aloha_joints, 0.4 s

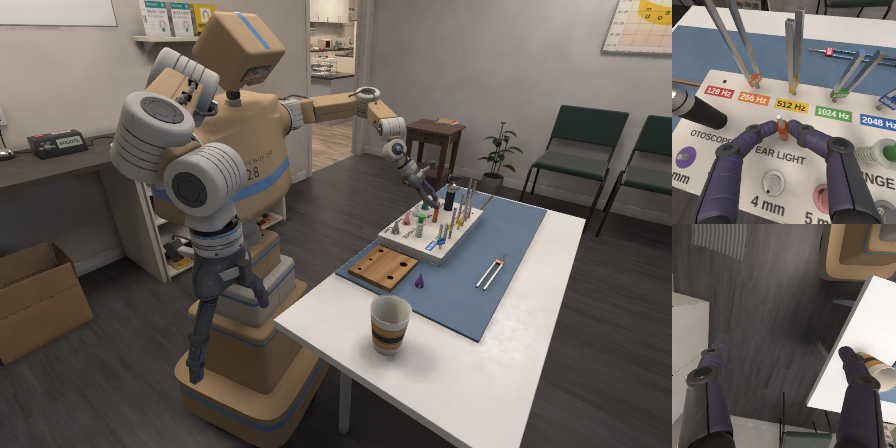R joints 138 14 124 67 65 57 100, 417 -527 251, 0 0 -100, 0 100 0, 126, tips 0 -74 146, 0 74 147. L joints 104 47 -111 102 -50 -32 -131, 573 324 112, 69 4 -72, 3 -100 -3, 8, tips 0 10 145, 0 -14 146. Torso joints 383. Base. Camera 692 -802 634, -35 80 -49, 91 41 2
[1.819, 0.816, -1.944, 1.780, -0.867, -0.558, -2.284, 0.06, 0.000, 0.010, 0.145, 0.000, -0.014, 0.146, 2.411, 0.246, 2.162, 1.166, 1.142, 0.992, 1.744, 1.00, 0.000, -0.074, 0.146, 0.000, 0.074, 0.147, 0.383, 0.000, 0.000, 0.000]

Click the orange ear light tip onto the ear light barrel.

[1.783, 0.810, -1.957, 1.758, -0.828, -0.566, -2.311, 0.00, 0.000, -0.021, 0.124, 0.000, 0.032, 0.111, 2.411, 0.249, 2.169, 1.159, 1.141, 0.998, 1.748, 1.00, 0.000, -0.074, 0.146, 0.000, 0.074, 0.147, 0.382, 0.000, 0.000, 0.000]
